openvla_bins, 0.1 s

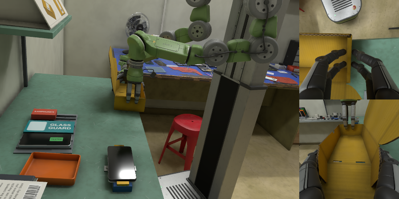R -112 -62 1348, 12 65 -75, -98 -6 -20, 126, tips 18 -77 145, 18 76 146, -18 75 145, -18 -76 145. L -77 -2 1138, -13 92 38, 9 39 -92, 12, tips 19 14 147, 18 -15 146, -18 -14 147, -18 13 147. Base. Camera 1336, 13 -92 -38

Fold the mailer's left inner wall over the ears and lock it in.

128 128 128 128 128 128 255 128 128 128 128 128 128 128 128 128 128 128 128 128 128 128 128 128 128 38 128 128 128 128 129 128 128 129 128 128 128 128 128 128 128
